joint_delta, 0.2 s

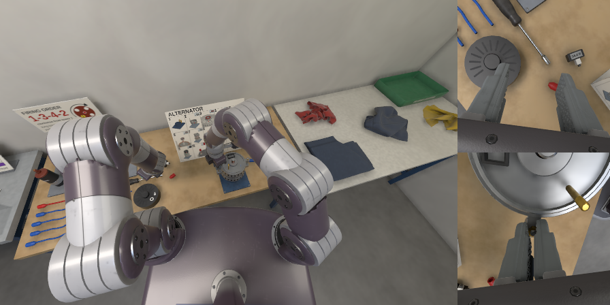R joints -36 35 34 83 0 28 -87, 392 56 151, 0 0 -100, -84 -55 0, 9. L joints 13 -17 72 108 -107 25 -30, 333 345 221, 28 47 -84, 86 -51 -1, 52. Torso joints 841. Base. Head 0 58. Camera 11 2 882, 53 0 -85, 0 -100 0

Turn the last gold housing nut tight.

R500496503505504494791491 L500498501501499500501500 B500500500
